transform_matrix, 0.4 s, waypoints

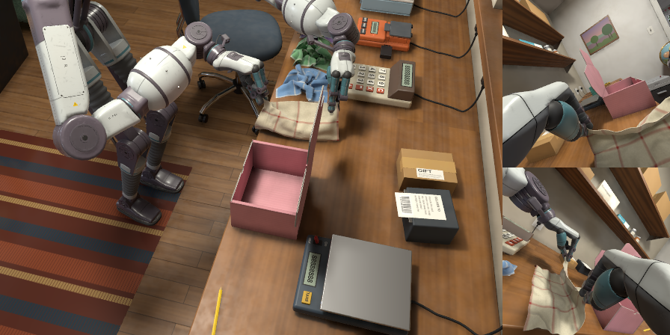R 591 -54 859, 55 -15 -82, 81 -14 57, 0, tips 14 54 151, 29 59 154, 9 55 79. L 795 -3 860, 14 -57 -81, -38 72 -58, 0, tips 11 -53 152, 28 -57 153, 9 -56 79. Base. Camera 1004 -1024 1743, -28 60 -75, 91 42 0
right matrix: 0.197 0.814 0.547 0.591 0.979 -0.135 -0.152 -0.054 -0.050 0.565 -0.823 0.859; gripper: 0.000; thumb: 0.014 0.054 0.151; index: 0.029 0.059 0.154; middle: 0.009 0.055 0.079
left matrix: -0.915 -0.380 0.137 0.795 -0.387 0.724 -0.571 -0.003 0.117 -0.575 -0.809 0.860; gripper: 0.000; thumb: 0.011 -0.053 0.152; index: 0.028 -0.057 0.153; middle: 0.009 -0.056 0.079
base: 0.000 0.000 0.000

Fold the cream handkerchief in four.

right matrix: 0.272 0.772 0.575 0.586 0.957 -0.158 -0.242 -0.018 -0.096 0.616 -0.782 0.838; thumb: 0.023 0.069 0.146; index: 0.029 0.045 0.147
left matrix: -0.931 -0.339 0.135 0.790 -0.347 0.708 -0.615 0.032 0.113 -0.619 -0.777 0.838; thumb: 0.023 -0.073 0.146; index: 0.029 -0.043 0.147; middle: 0.009 -0.055 0.079
